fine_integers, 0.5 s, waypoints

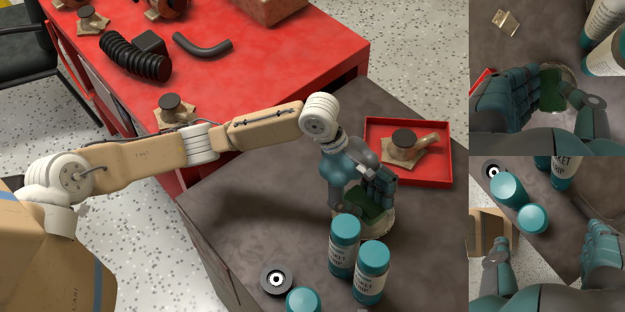R 626 10 111, -3 39 -92, 100 1 -3, 156, tips 0 -96 181, 43 93 184, 14 93 184, -14 93 184, -43 93 184. L 663 386 109, 41 -22 -89, -75 -63 -20, 34, tips 0 35 181, 43 -25 184, 14 -25 184, -14 -25 184, -43 -25 184. Camera 561 -241 1136, -17 58 -80, 98 11 -13
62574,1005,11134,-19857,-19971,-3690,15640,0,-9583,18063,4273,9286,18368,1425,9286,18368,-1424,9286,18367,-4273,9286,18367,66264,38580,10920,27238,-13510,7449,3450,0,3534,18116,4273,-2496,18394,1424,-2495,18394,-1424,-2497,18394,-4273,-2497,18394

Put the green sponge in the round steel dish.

62581,994,11104,-19858,-19966,-3676,15640,0,-9581,18064,4273,9284,18368,1425,9284,18368,-1424,9284,18368,-4273,9284,18368,66346,38645,5861,27322,-13584,7401,1946,0,3041,17990,4273,-2320,18359,1424,-2319,18359,-1424,-2212,18286,-4273,-2321,18360
